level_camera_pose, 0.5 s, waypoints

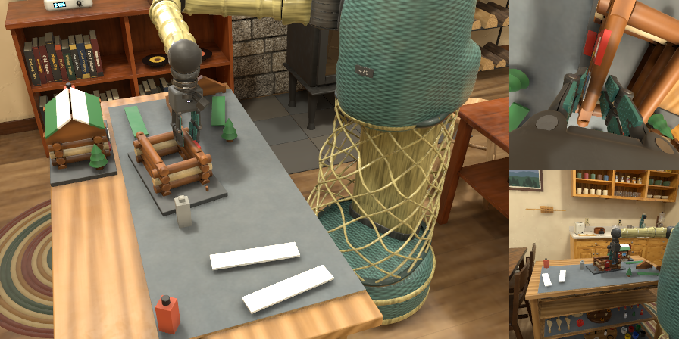R -196 748 1237, -6 100 -3, -88 -7 -46, 34. Base. Camera 851, 0 57 82, 100 1 0
R451687559494600497412493454034 B500500500

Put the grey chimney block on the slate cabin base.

R451680558494600497411493454036 B501500500
